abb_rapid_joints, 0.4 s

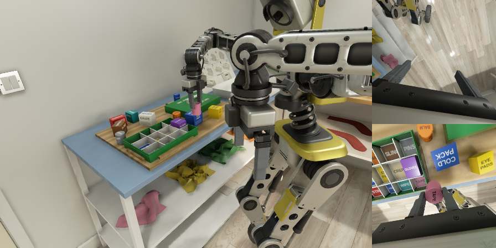R joints 110 61 -110 128 -84 82 116, 341 -221 152, 0 0 -100, -77 -64 0, 41. L joints 3 109 11 126 113 -90 37, 304 343 247, 0 0 -100, 0 100 0, 110. Torso joints 415. Base. Camera 447 716 519, -5 -90 -44, -99 10 -9
T_ROB_R: MoveAbsJ [109.7,60.5,-109.8,128.2,-84.1,82.2,115.6], vmax, fine, tool0;
T_ROB_R: g_MoveTo 40.8;
T_ROB_L: MoveAbsJ [2.9,108.6,10.9,126.1,113.0,-89.8,37.4], vmax, fine, tool0;
T_ROB_L: g_MoveTo 110.0;
Set_torso [415.3];
Set_base [0.0,0.0,0.0];

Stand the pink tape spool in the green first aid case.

T_ROB_R: MoveAbsJ [105.7,48.9,-110.4,117.0,-84.6,77.9,115.7], vmax, fine, tool0;
T_ROB_R: g_MoveTo 39.0;
T_ROB_L: MoveAbsJ [3.0,108.6,10.9,126.1,113.1,-89.9,37.5], vmax, fine, tool0;
